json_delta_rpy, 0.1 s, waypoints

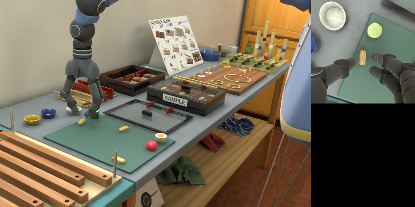R 787 100 61, 0 0 -100, -99 -15 0, 26, tips 0 -25 176, 15 24 178, -15 24 178. Camera 196 1080 520, 30 -89 -35, -93 -35 8

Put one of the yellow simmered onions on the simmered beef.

{"arm": {"position": {"x": -0.6, "y": 0.3, "z": -26.4}, "rotation": {"roll": 0.3, "pitch": 0.0, "yaw": -0.3}, "grip": 0.13, "thumb": {"thumb_x": 0.0, "thumb_y": 4.0, "thumb_z": 0.0}, "index": {"index_x": 0.0, "index_y": -4.0, "index_z": 0.0}, "middle": {"middle_x": 0.0, "middle_y": -4.0, "middle_z": 0.0}}}
